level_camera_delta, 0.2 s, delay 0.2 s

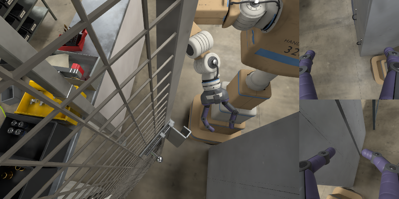R 233 601 142, 26 53 -81, -94 33 -8, 49, tips 0 -34 146, 0 32 146. L 1095 436 237, -10 78 -62, -95 10 29, 126, tips 0 75 146, 0 -74 147. Camera 1894, -4 92 39, 100 5 0

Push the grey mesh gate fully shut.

R477525451507532512501t500500500i500501500 L500500500500500500500
